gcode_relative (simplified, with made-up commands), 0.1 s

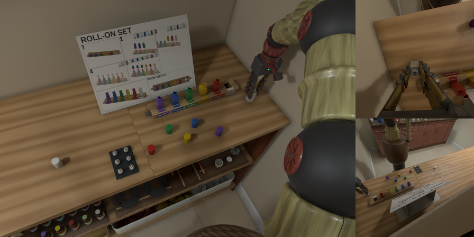R 756 53 59, 0 1 -100, -57 82 1, 25. Base. Camera 11 172 796, 55 14 -82, 33 -94 6

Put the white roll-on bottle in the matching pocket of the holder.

G91 G1 X1.9 Y10.8 Z11.8 A-0.4 B-0.2 C1.0 S15.1
